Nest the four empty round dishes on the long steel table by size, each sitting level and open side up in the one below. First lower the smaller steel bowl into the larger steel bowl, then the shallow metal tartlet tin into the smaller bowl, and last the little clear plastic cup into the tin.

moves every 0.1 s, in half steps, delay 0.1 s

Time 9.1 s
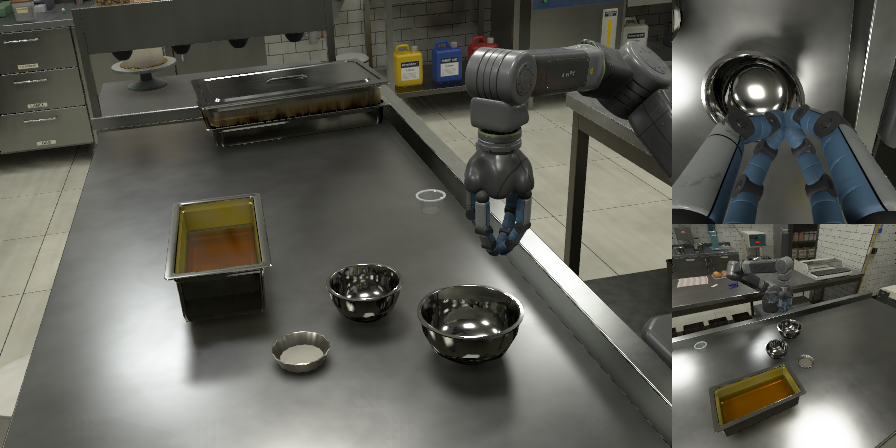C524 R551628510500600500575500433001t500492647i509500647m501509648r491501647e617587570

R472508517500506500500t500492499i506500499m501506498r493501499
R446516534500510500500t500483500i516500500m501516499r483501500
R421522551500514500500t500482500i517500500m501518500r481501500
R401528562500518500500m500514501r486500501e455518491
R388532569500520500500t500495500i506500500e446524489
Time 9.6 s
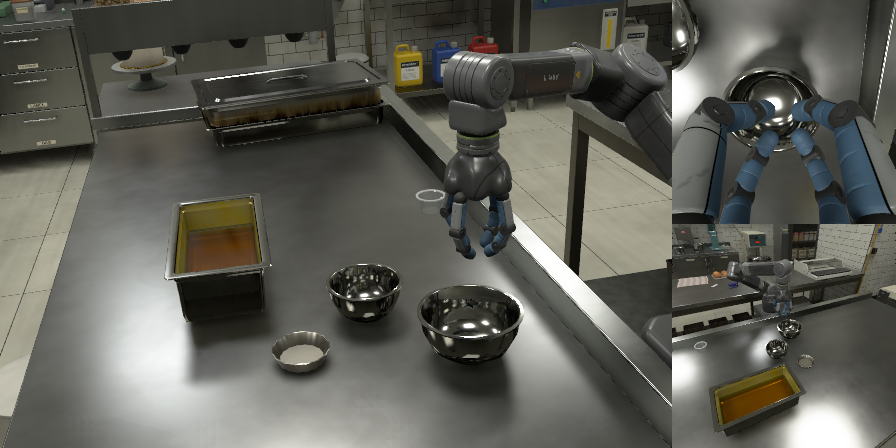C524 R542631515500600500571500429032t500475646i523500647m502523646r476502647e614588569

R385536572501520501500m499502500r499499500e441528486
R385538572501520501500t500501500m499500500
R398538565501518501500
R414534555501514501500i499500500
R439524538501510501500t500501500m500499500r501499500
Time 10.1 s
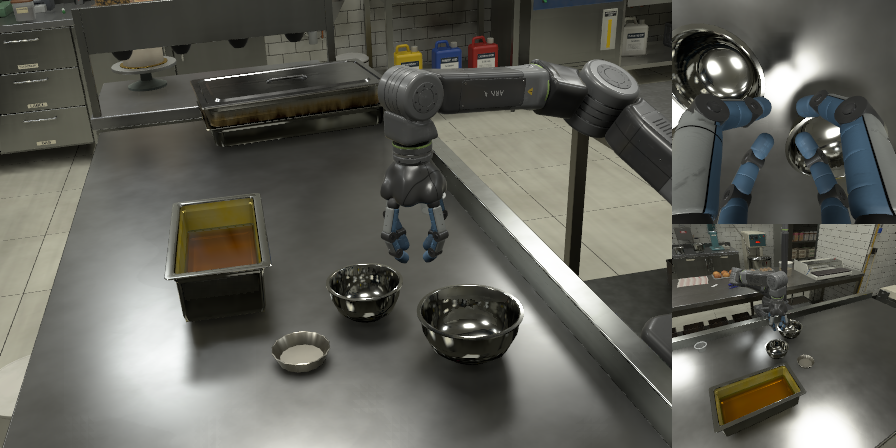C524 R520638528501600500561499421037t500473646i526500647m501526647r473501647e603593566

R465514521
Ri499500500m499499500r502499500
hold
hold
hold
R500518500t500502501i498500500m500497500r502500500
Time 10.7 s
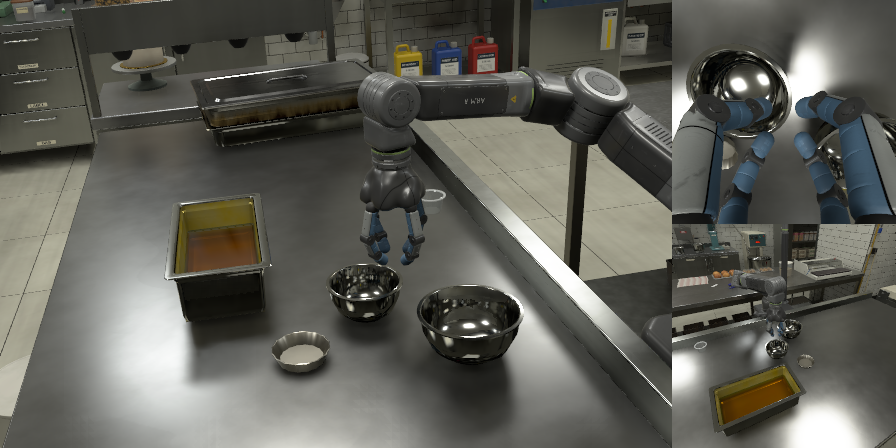C524 R514640532500600500558500419036t500474646i525500647m500525647r475500647e598595564

R501536499t500502499i495500498m500495498r506500498
R503554500t500509496i486500494m500486494r515500493
R501560499t500503499i497500499m500497499r504500499
R500556500t500506498i493500497m500493497r507500497
R500548500t500496502i507500503m500507503r492500503
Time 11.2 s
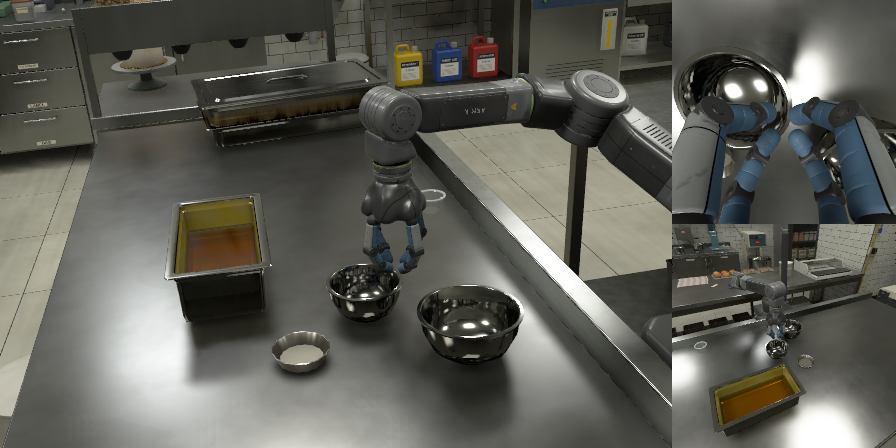C524 R514647532500600500558500419020t500480644i516500643m500516643r485500643e598597565

R500540500t500497502m500506503e500522511
R500534500
R500524500
R500514500
Rr499500501
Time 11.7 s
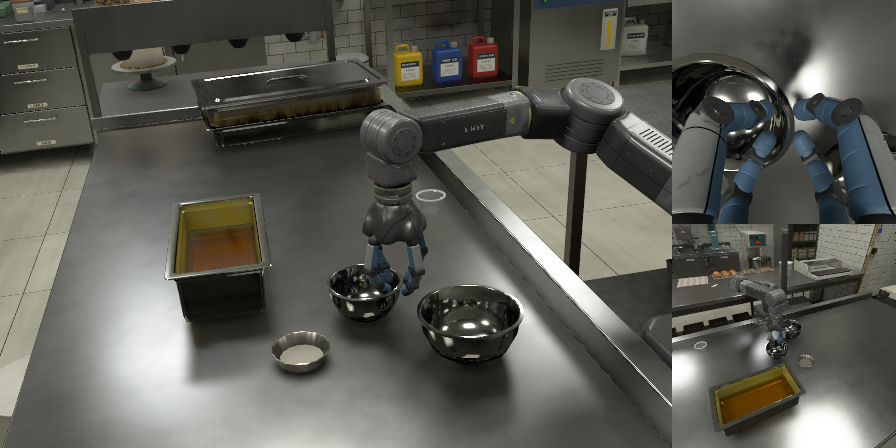C524 R514655531500600500558500419030t500477646i523500646m500523647r478500646e598601567

Rt500503500i498500501m500497500r501500501
Rt500505500i496500501m500495500r504500501
Rt500505500m500495500r505500500
Rt500505500i494500500m500495500r506500500
Rt500505500i494500500m500494500r506500500
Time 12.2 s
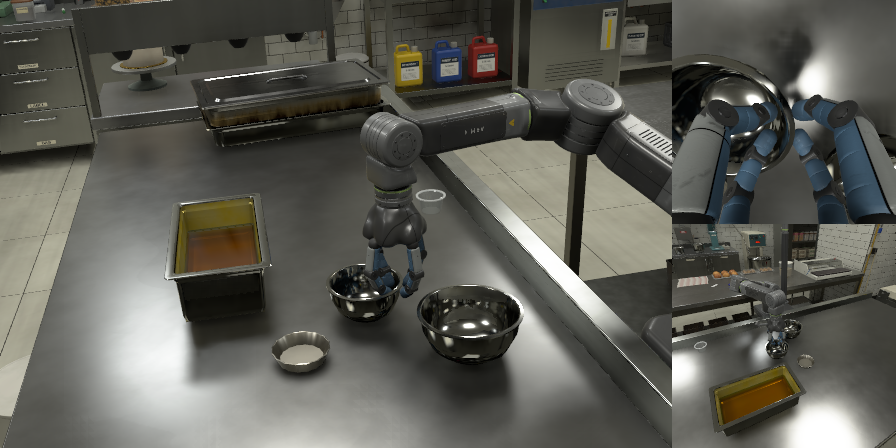C524 R514656531500600500558500419022t500481647i520500647m500519647r480500647e598601567

Rt500505500i494500500m500494500r506500500
Rt500505500i494500500m500494500r506500500
Rt500505500i496500499m500494499r506500499
Rt500505500i499500499m500494499r506500499
Rt500505500m500496500r501500499
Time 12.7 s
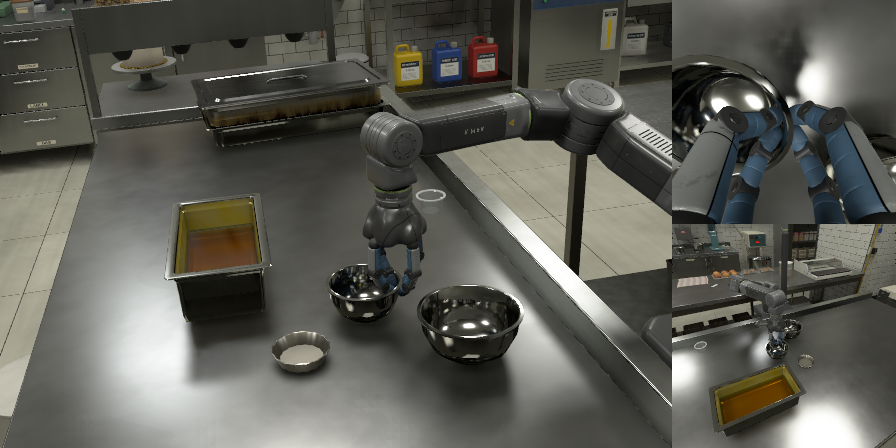C524 R514656531500600500558500419008t500488647i514500648m500512647r487500647e598601567

Rt500506499m500499499
Rt500505497i490500496m499491496r509501496
Rt500514490i477500486m499478485r523500486
Rt500521484i466499476m499466474r533500476
R500496500t500524483i467498475m499465472r534501474
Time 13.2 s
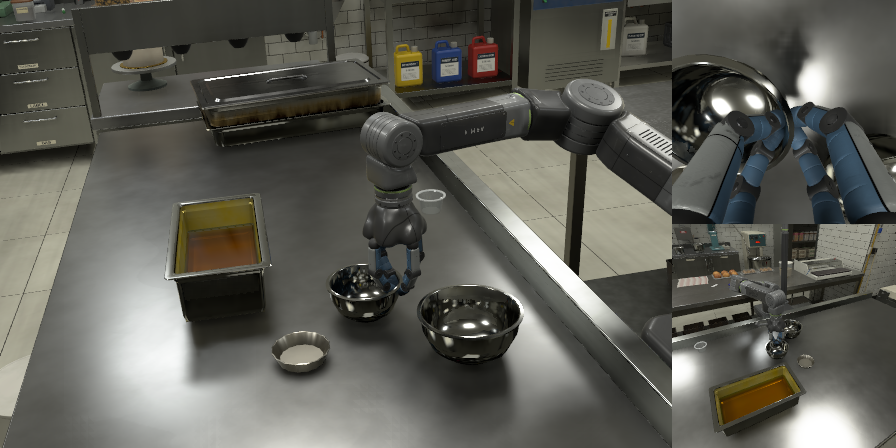C524 R514656531500600500558500419002t500492646i512502646m501509647r490499646e598601567

R500482500i469497477
R500462500t500522484i470497478m499467474
R503440497
R504422496
R506416492i469498476
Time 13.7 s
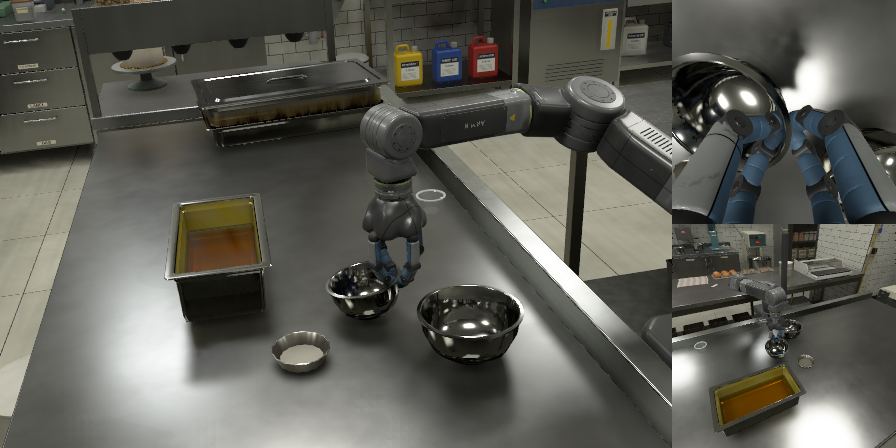C524 R515651531500600500558500419000t500493646i509502645m500508646r492499645e598599566

R507422490
R506446492
hold
R501488499
hold
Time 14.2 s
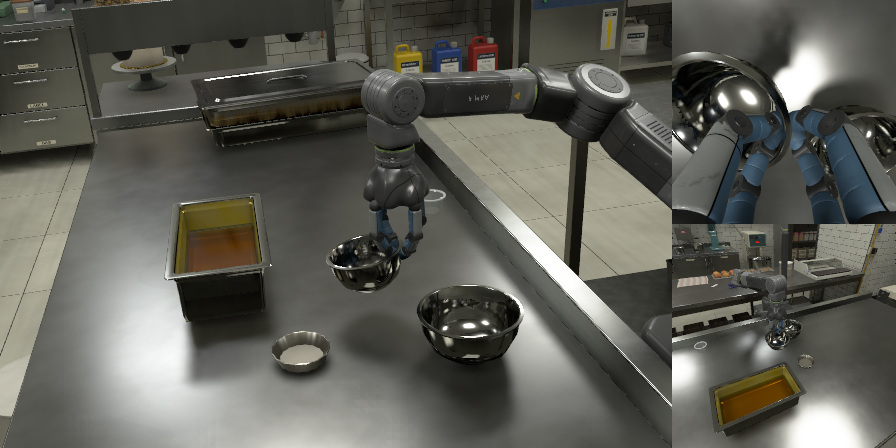C524 R516639530500600500558500419000t500493646i509502645m500508646r492499645e599594563

hold
hold
R514484489499498501500r533502473
R533468476499494501500e517488506
R558448456500490503500e531478506
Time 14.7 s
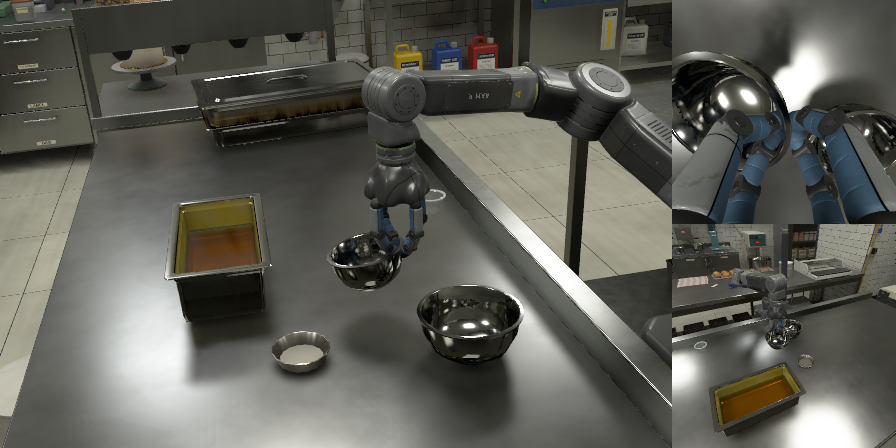C524 R517637529500600500559500419000t500493646i509502645m500508646r492499645e599593563

R578440439501486501500
R598448425501484501500
R609464417500480500500
R615488411500480500500
R615504411499478499500e542490517
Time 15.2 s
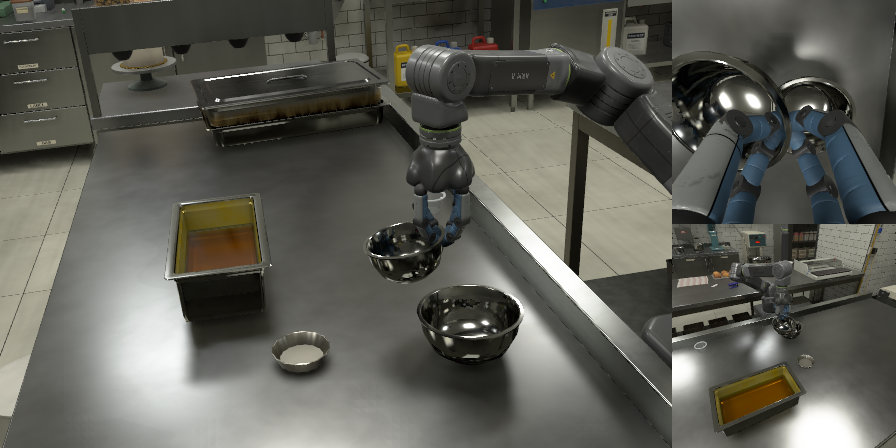C524 R533628517499600500567501426000t500493646i509502645m500508646r492499645e607588565

R602516421499482499500e531498517
R582518438499484499500m500468475r534502472
R554514461
hold
hold
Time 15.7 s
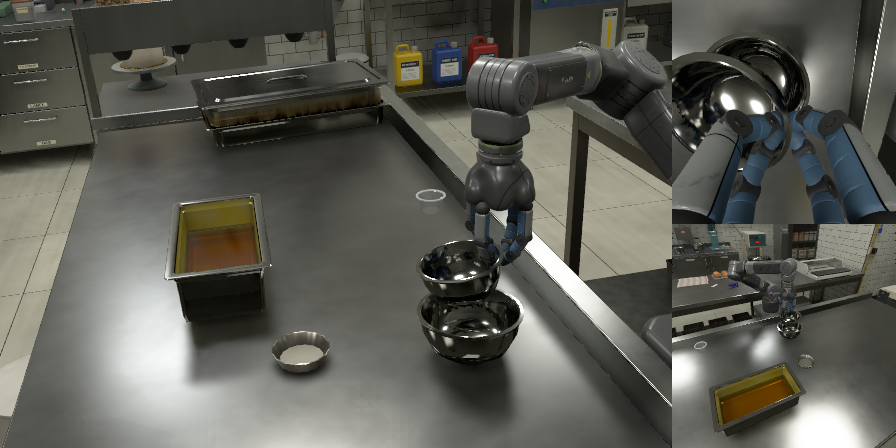C524 R551631504500600500574500433000t500493646i509502645m500508646r492499645e613586568

hold
hold
R506516494
R510532490
R510554490
R504566493
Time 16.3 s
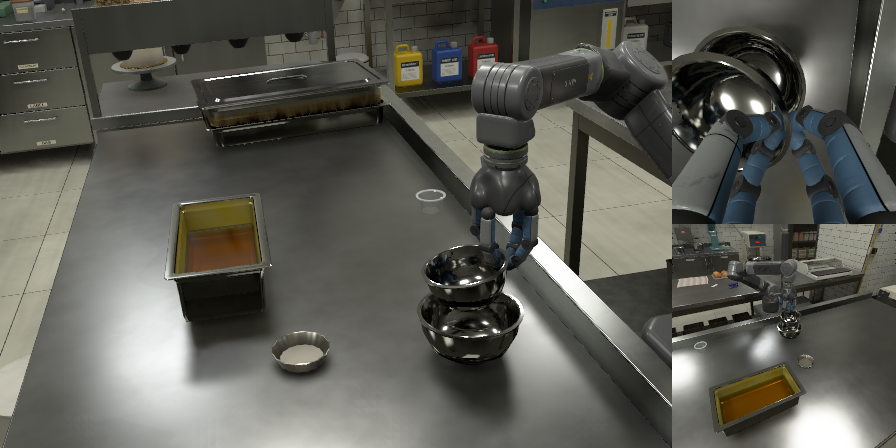C524 R552633503500600500575500434000t500493646i509502645m500508646r492499645e614587568

R500572497
R499572499e493524513
R497560500
R497548500t500522485m500468476r535502471
R497536500
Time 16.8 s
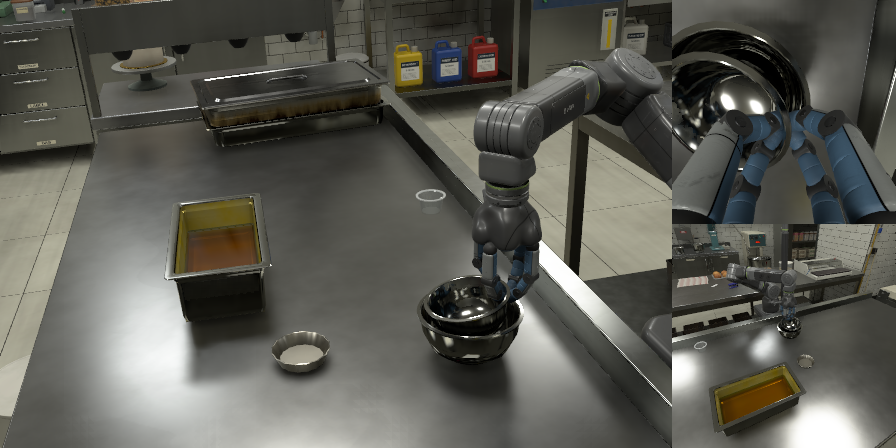C524 R552646502500600500575500434000t500493646i509502645m500508646r492499645e613590570

R497530500t500517489i476498483m500475483r528502479
R497522500t500506496i491499495m500491495r510501494
Rt500499500i501500500m500501500r499500500
Rt500499500r499500500
Rt500499500i501500500m500502500r499501500
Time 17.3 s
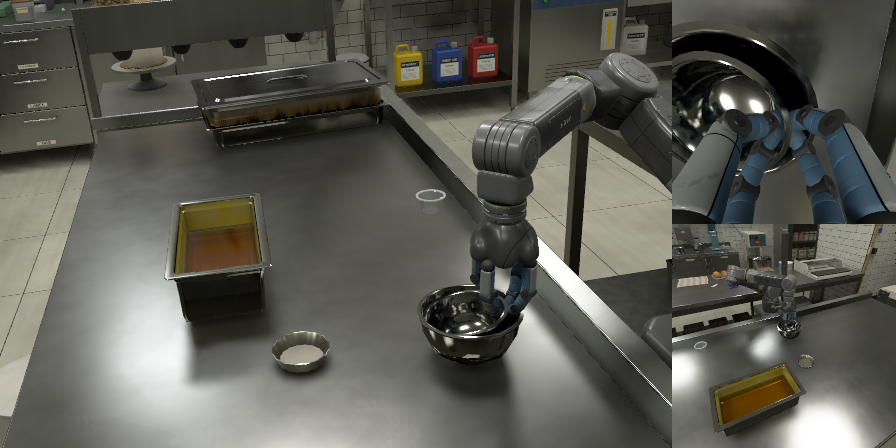C524 R552652502500600500575500433002t500491646i510502645m500509646r490498646e612592571

Rt500499499i502500500m500503500r499501499
Rt500498499m500504500r498501499
Ri501500499m500505500
Ri501500500
Rm500505501
Rt500496500i504500501m500508502r497500500
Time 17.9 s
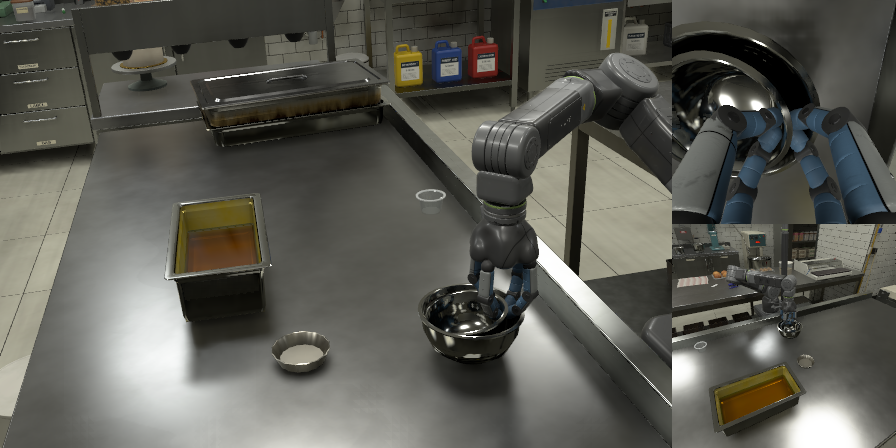C524 R552652502500600500575500433007t500488646i512502645m501511644r487499645e612592571

Rt500494501i508498502m499512503r495501501
R501500499i509497502m499513503r495501501
Ri509496502m499512503
Rt500497500i508497501m499511502r497500500
R500498500i507497501m500509502r498500500
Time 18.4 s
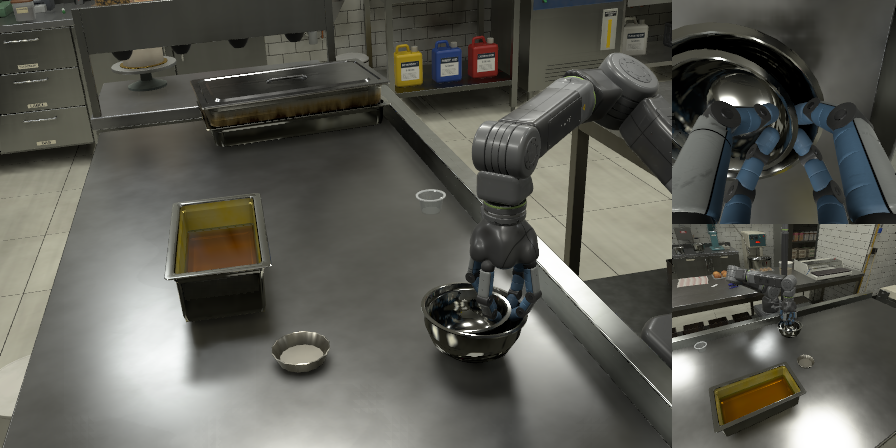C524 R552652502500600500575500433021t500482647i519501646m500519646r482500646e612592571

Rt500497500i506498501m500509502r497500500
R500494500
R501494501m501505502
Ri501500500m501503501
Rm501502501
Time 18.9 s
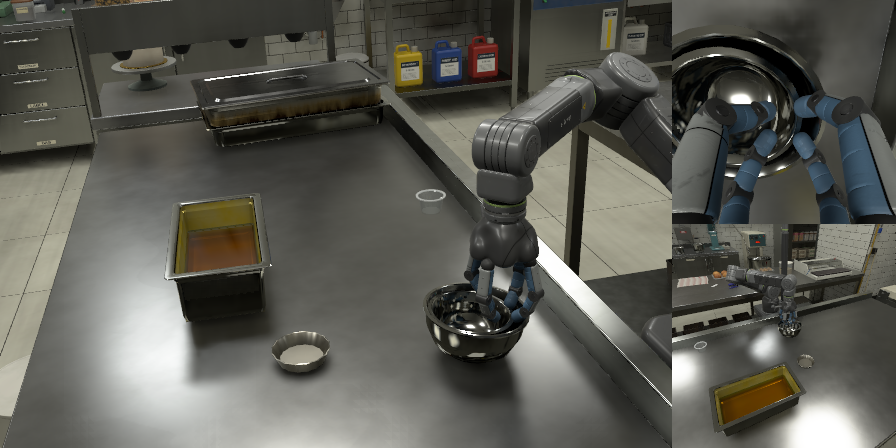C524 R552651502500600500575500433031t500479647i525498647m499525647r479500646e612592571

Ri500501500m502501501
R501500499i499501500m502500501
Rm502499501
Ri498502500m502499500
Ri498502501m502499500
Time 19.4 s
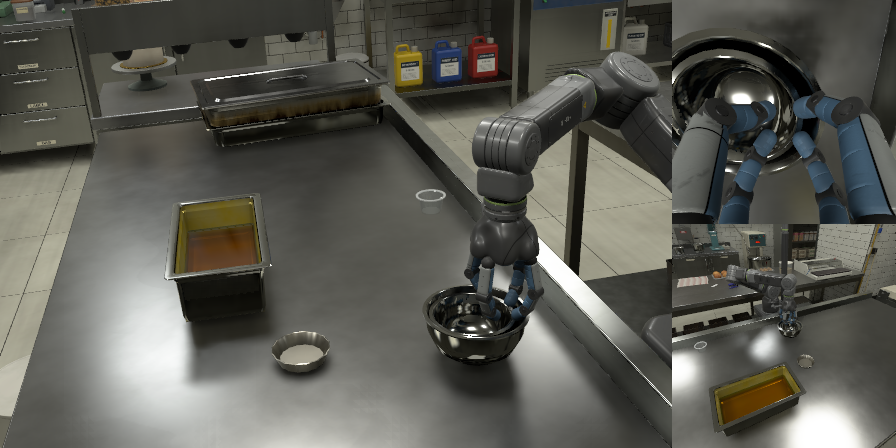C524 R552651502500600500575500433029t500479647i524499646m499524647r479500646e612591571

hold
R500498500t500497500i503501501m502503500r496500500
R499482501t500496500i505501500m502504500
R494464500m501505500
R476448501m500503500
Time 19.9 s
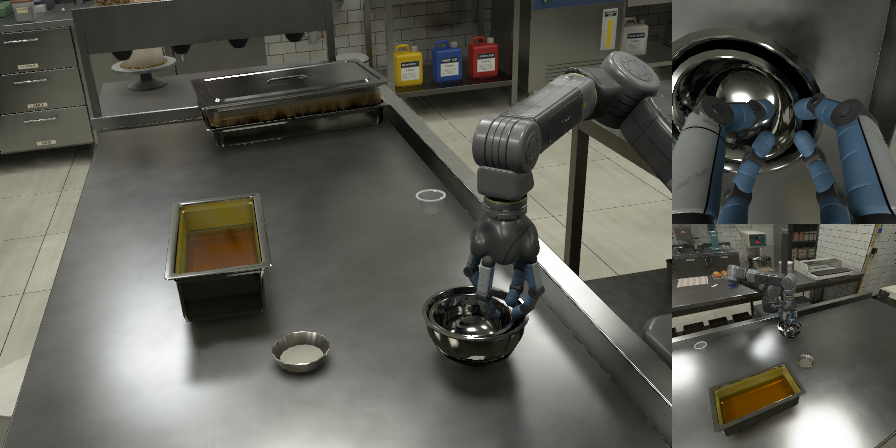C524 R552649502500600500575500434033t500476647i524501647m501525647r476500646e612591571

R450444501i500499500m499500500
R415450503e446492463
R385460504e425500453
R366478504500502500500m499499500e413510446
R356492505e407516437
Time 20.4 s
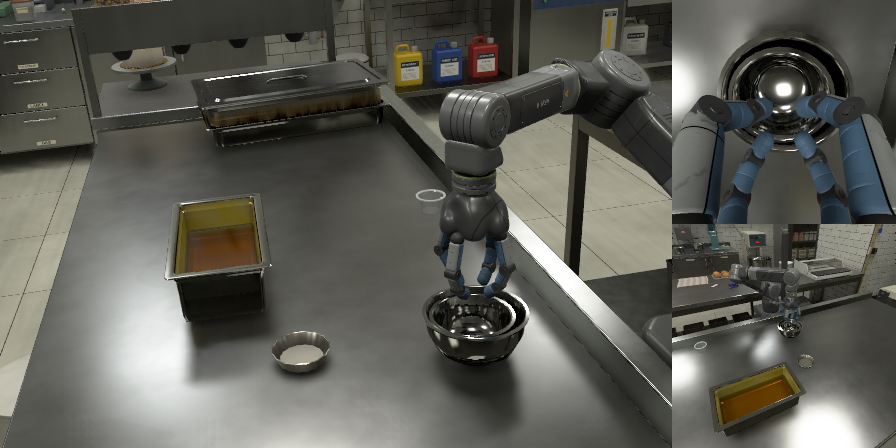C524 R538640502500600500575500434035t500475647i526500647m501526647r475500646e606589565

R353504505e405524433
R351510504e404530426
R353518505e406536419
R354526504501502501500e408542411
R359540505e411550405
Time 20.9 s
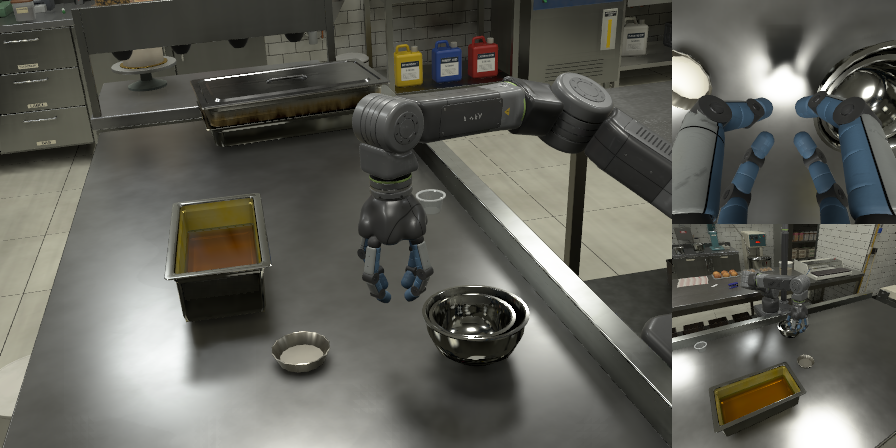C524 R510641503501600499574499433035t500475647i525500647m500525647r475500646e588594552

R368552504e417556402
R388558504
R415554503
R446538503
R473522501
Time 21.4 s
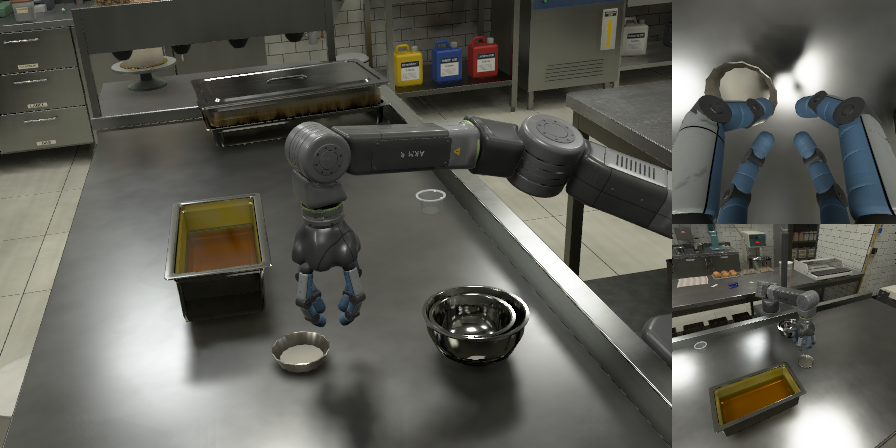C524 R487650503501600500573499432035t500475647i525500647m500525647r475500646e572604533

hold
hold
hold
hold
R499522499t500503500i496500500m500497500r502500500
R499542499t500502499i496500498m500496498r503500499
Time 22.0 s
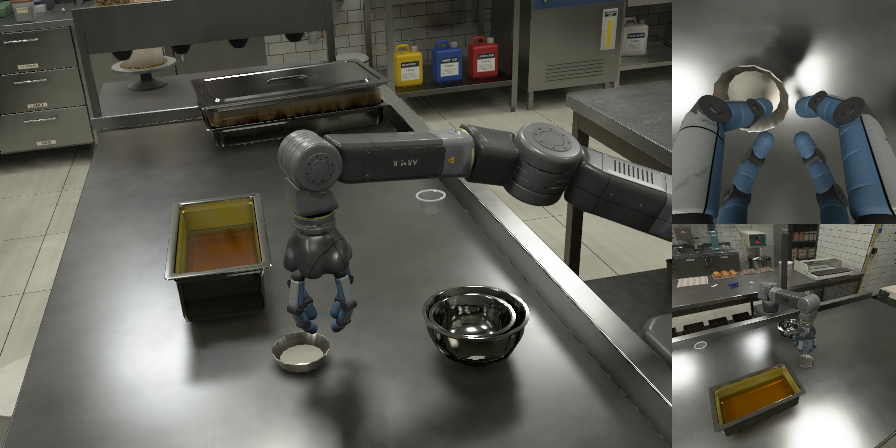C524 R485652503500600500574500432035t500475647i525500647m500525647r475500646e571606530

R499558499t500506498i490500496m500490496r509500497
R500558497t500500501i499500500m500499500r500501500
R500552497t500503499i495500499m500495499r504500499
R501544499t500499501i503500502m500503502r498500502
R500530500t500503499i497500499m500497499r503500499
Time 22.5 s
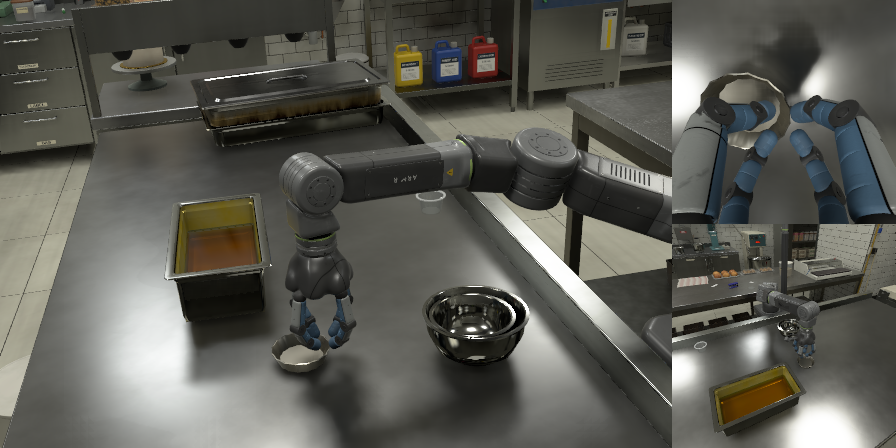C524 R485661503500600500574500432026t500478646i520500646m500520645r479500645e570609533

Rt500499501i503500501m500503501r498500501
Rm500502501r499500501
Rt500501501i500500501m500500501r500500501
Rt500504500i497500501m500497501r503500501
Rt500505500m500496500r505500500
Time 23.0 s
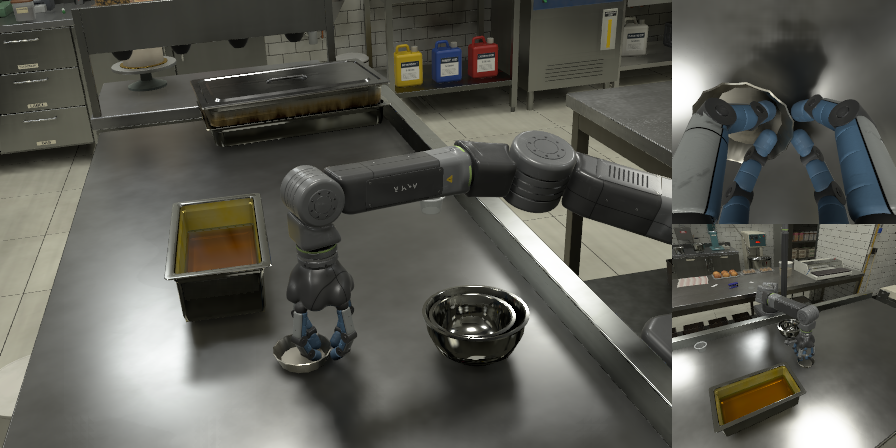C524 R485665503500600500573500432026t500479647i521500646m500521646r479500646e570611534

Rt500505500i495500500m500495500r505500500
Rt500505500i494500500m500495500r505500500
Rt500505500i494500500m500499500r505500500
Rt500505500i494500500r505500500
Rt500505500i494500500r506501500
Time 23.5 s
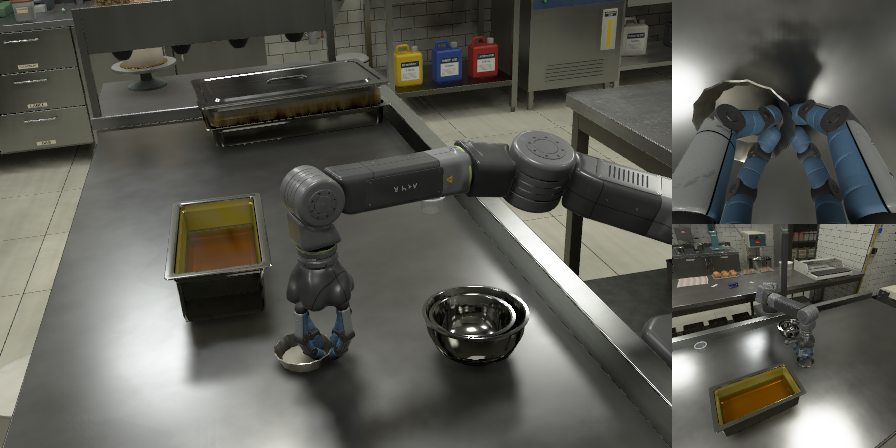C524 R485665503500600500574500432014t500486647i514500647m500516647r485499647e570611534

Rt500506499i499500499m500500499r506501499
Rt500506499r506500499
Rt500507499r506500499
Rt500503498i494499497m500496498r503500498
Rt500506495i487499494m500489495r509499494
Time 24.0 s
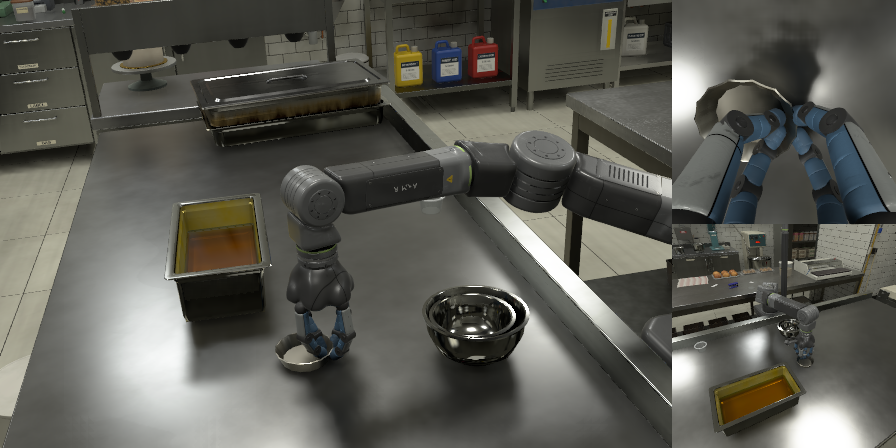C524 R485665503500600500574500432012t500491648i514501648m500519647r491501647e570611534

Rt500510493i481499490m500482491r515499490
R500498500t500512493i480499489m500481491r517499490
R500478500m500482491
R500456500r515499491
R503426500
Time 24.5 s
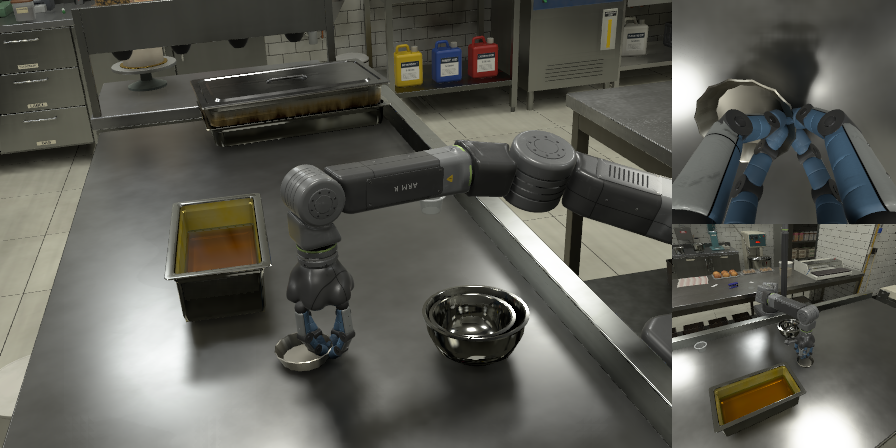C524 R485664503500600500574500432009t500492646i511502646m500516646r494501645e570610534

R508406500
R511402500i484496490
R513410499
R510438499i484495490
R506464500
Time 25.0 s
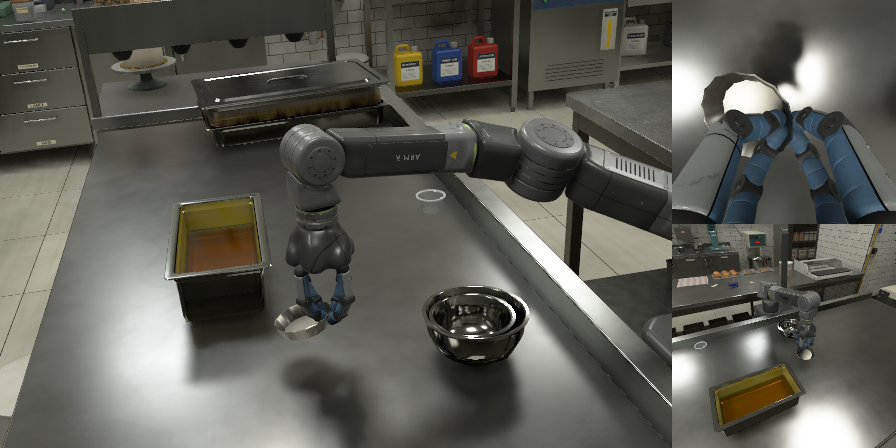C524 R486648503500600500574500432007t500491647i509504646m499514645r494500645e571604530

hold
hold
hold
hold
R514488500500500497500
R533474499
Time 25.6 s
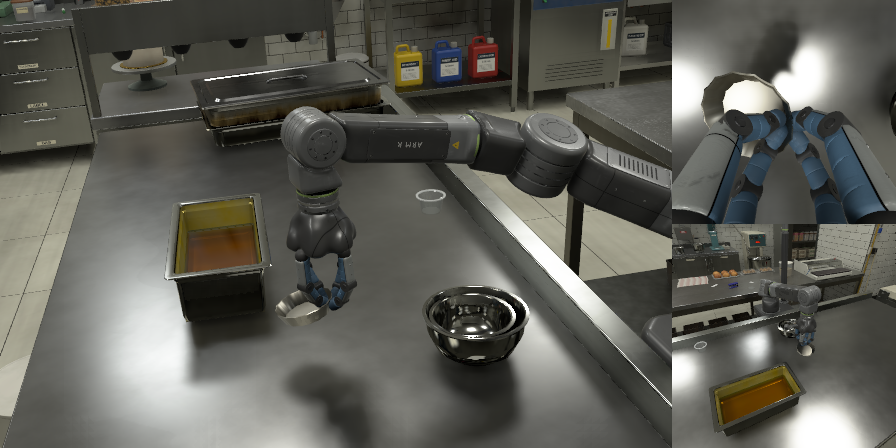C524 R487643503500600500574500432007t500491647i509503646m499514645r494500645e572602528

R559456497500500492500i483494490
R585446497500500489500
R605446495501498484500m501485492e552442553
R620454496501498482500e566430553
R630470495500498480500e573430554
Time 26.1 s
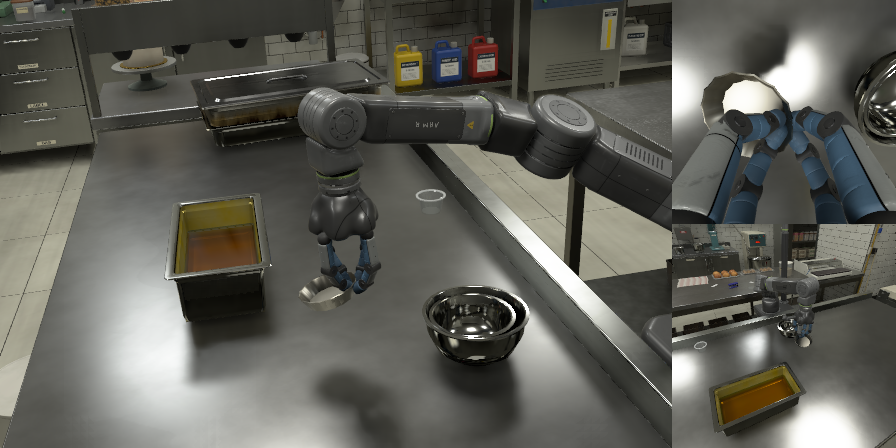C524 R498636502505600500574496432007t500491647i509503646m499514645r494500645e577596535

R636484495500498480500e575442555
R637496496500498480500
R637504493501498479500
R636510495500498477500
R630516495499498479500
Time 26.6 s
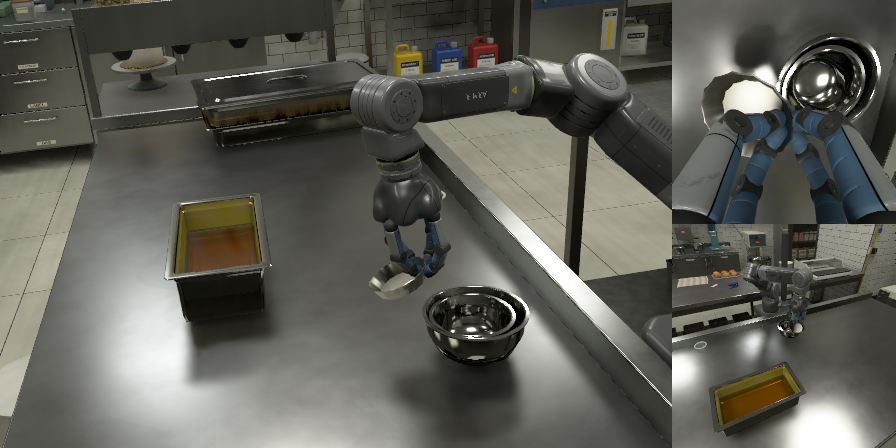C524 R524632502517599502574488433007t500491647i509503646m499514645r494500645e592584547

R612516496499498482500e554486540
R589516496500498486500i483493490e541492533
R557510497
R530506499500500494500
hold
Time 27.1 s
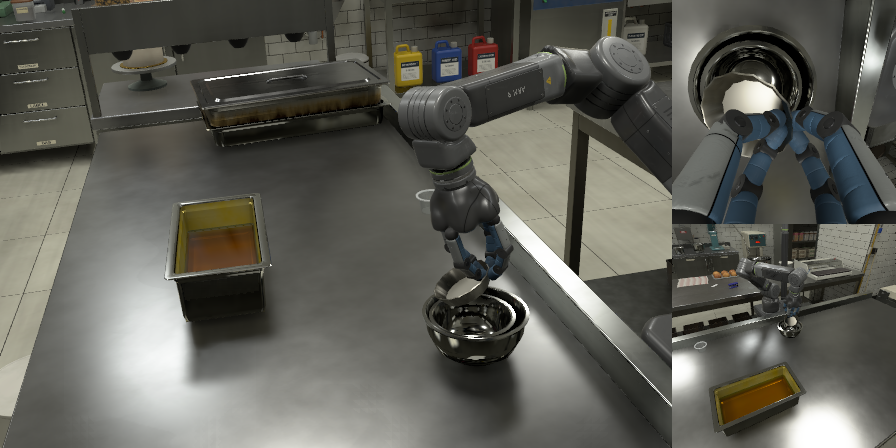C524 R546635501528596502573480434007t500491647i509503646m499514645r494500645e602581554

hold
hold
hold
R501522501
R500544503
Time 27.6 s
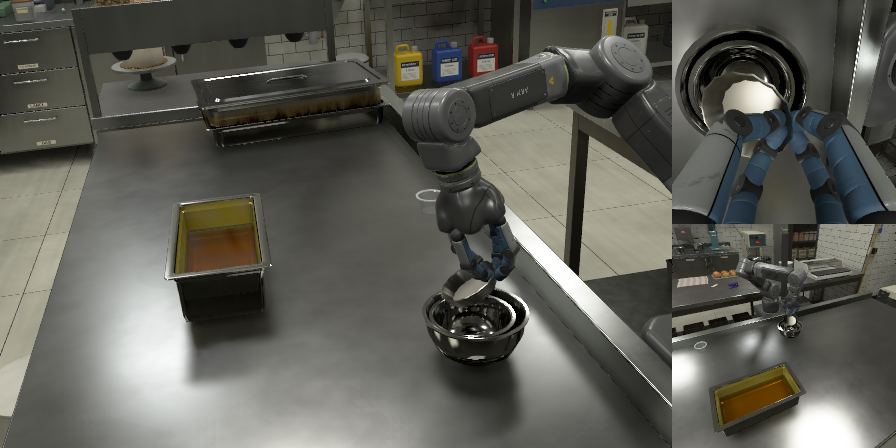C524 R547635501529596502572479434007t500491647i509503646m499514645r494500645e602581555

R500568506
R501580507
R501576507
R500564503i484492490m501486492
R499548501500500500500e487520510
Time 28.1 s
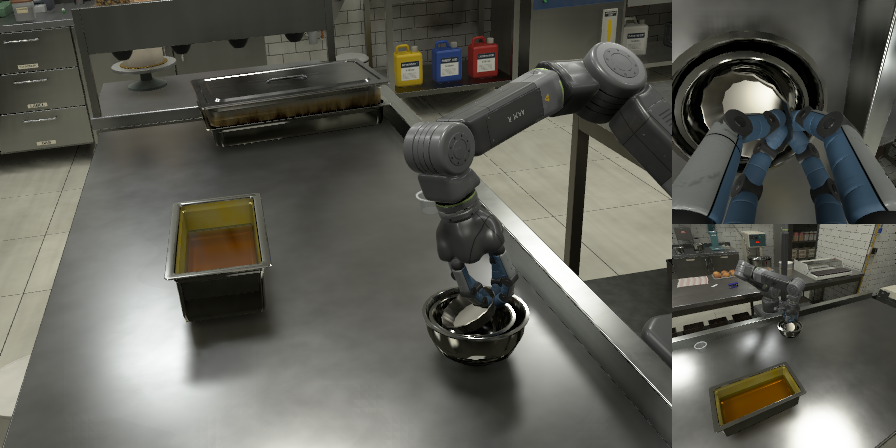C524 R547648502529596502572479434007t500491647i509503646m499514645r494500645e601584557

R497538500t500510495i487494493m501489495r511500494
R497524500t500503498i496498498m500496498r504500498
Rt500499500i501500500m500501500r499500500
R497502500t500499500i501500500m500501500r499500500
R499498501t500501500m500499500
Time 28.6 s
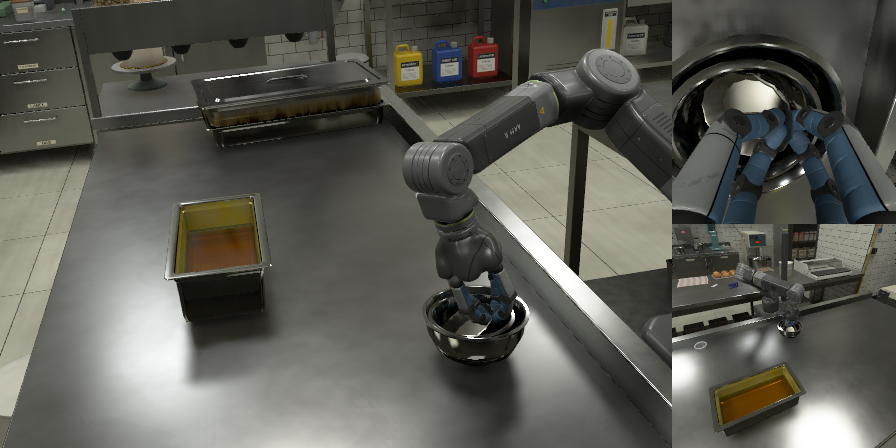C524 R547654502529596502572479434010t500489647i511503647m499515646r492500646e599587558

R500496500t500500499m500500499
R500496500t500499499i502500499m500501499r499500499
R500494500t500492499i509498499m500509499r491500499
Rt500488499i515497499m500516500r486500500
R500496500t500489500i512497500m501514501r486500501
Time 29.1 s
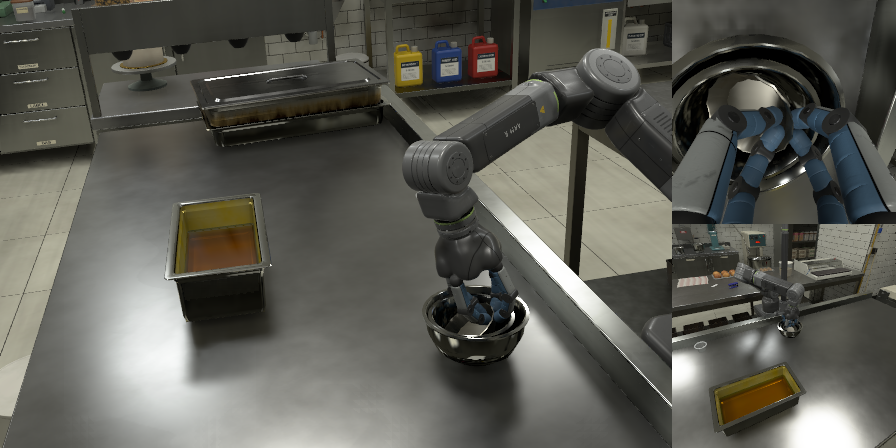C524 R547653502529596502572479434019t500485646i515503646m499520645r488499645e600587558

Ri507498501m501506501
hold
Ri500500501m500500502
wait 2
R501488501506500494500t500506500i495500500m500496500r505501500
R501476501511498489500t500511500i489500500m500490500r511501500
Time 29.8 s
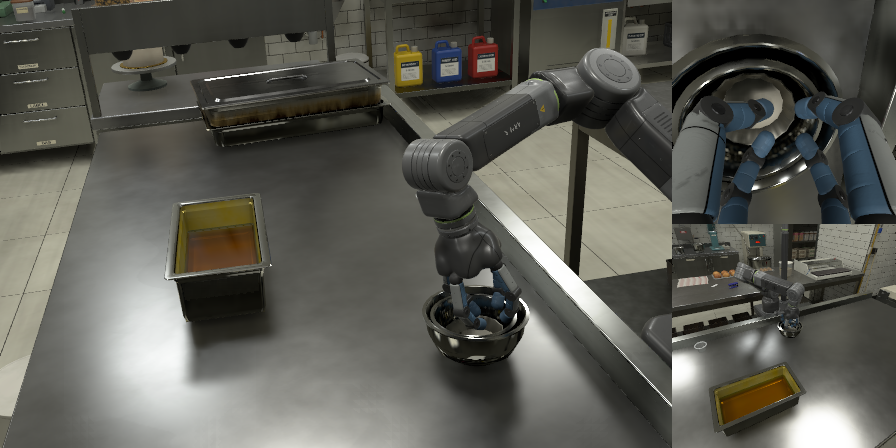C524 R547653502529596502572479434036t500476647i524500647m500528647r476499646e600586558

R501478504517498483500t500512500i488500500m500487500r511500500
R501490504521496482500t500505500i492500500m500487500r510500500
R504514504518498482500t500505500i494500499m500493499r505500500
R507532504514498486500m500493499r504500500
R507542504t500504498i494500497m500495497r504500497
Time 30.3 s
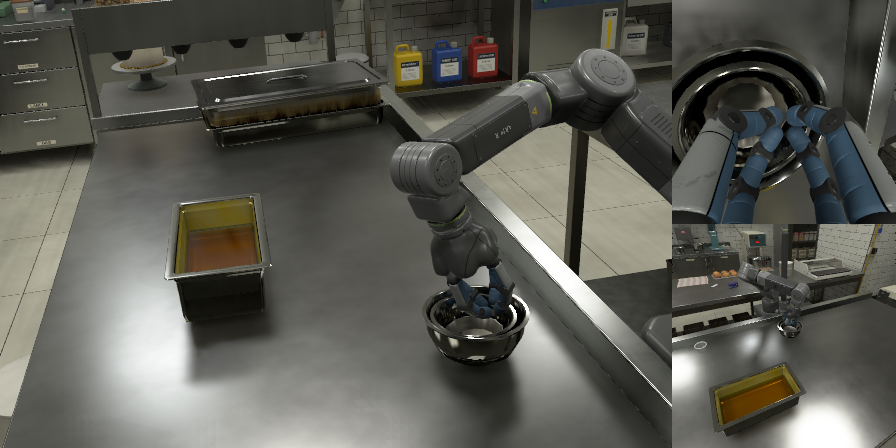C524 R547650503538592512571479433011t500487647i513500647m500514647r488500647e595585552

R507542504t500501500i498500500m500498500r501500500
R504538501m500498500
R503530500i500500501m500499501e494514508
R499508499
R496486499t500498500i503500500m500502500r498500500
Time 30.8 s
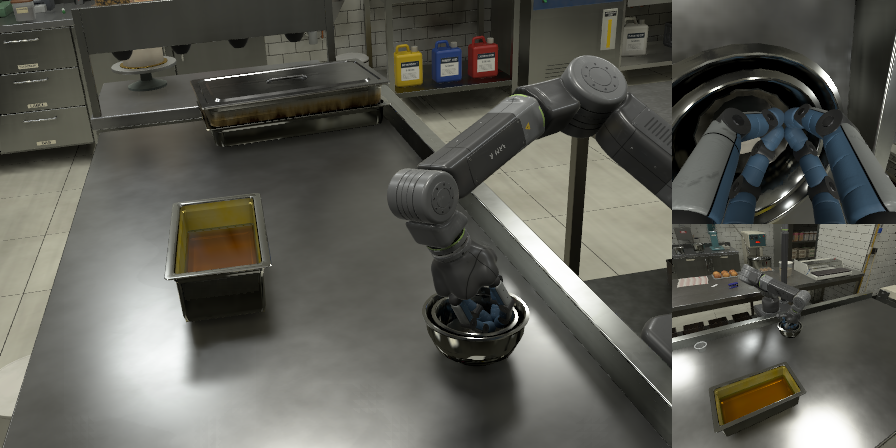C524 R548658504541590515571479433006t500489647i510500647m500511647r489500647e592588552

R492462497t500492500i508500500m500509500r492500500
R487450496t500488500i512500500m500512500r488500500
R487446496
R487450496m500506500
R492464497r497500500
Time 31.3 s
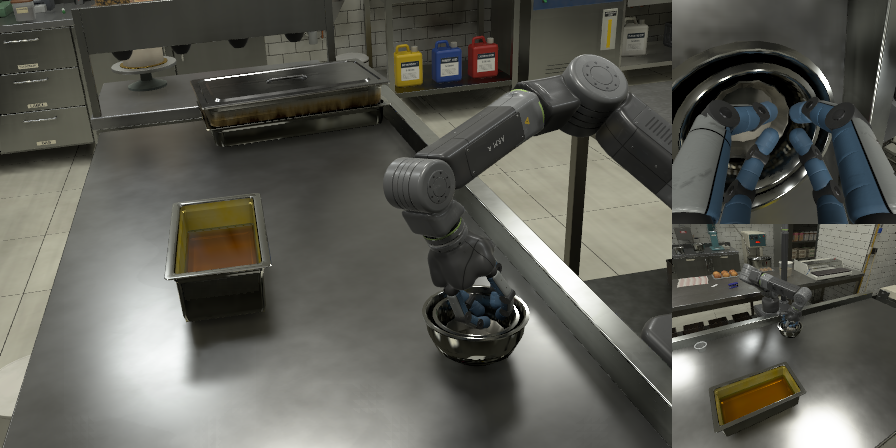C524 R547652504541590515571479433026t500479647i520500647m500520647r480500647e592587550

hold
hold
hold
hold
R501480501t500498500i502500500m500502500r498500500
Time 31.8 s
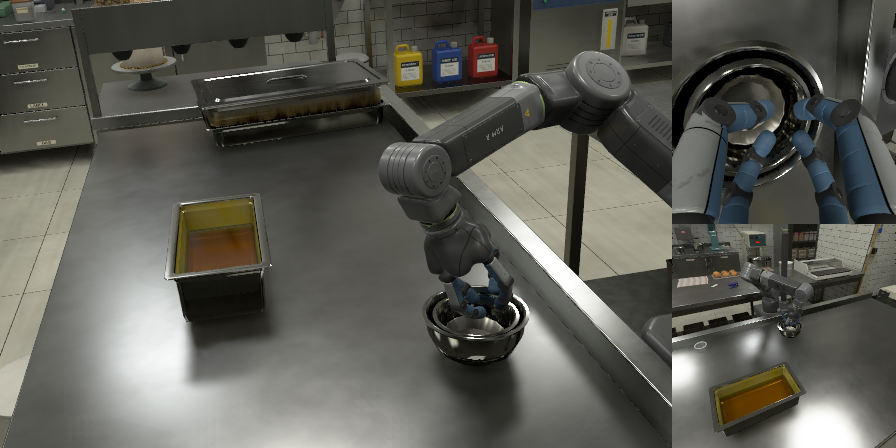C524 R546647503541590515571479433030t500477647i523500647m500523647r477500647e592585549

R501462507501500501500e518468485
R500452531501504504500t500493500i507500500m500507500r493500500e534460492
R498454558503510508500t500488500i512500500m500512500r488500500e548460506
R497466596504518513500t500484500i517500500m500517500r484500500e561470527
R497478622506522514500t500484500i518500500m500518500r483500500e568478540
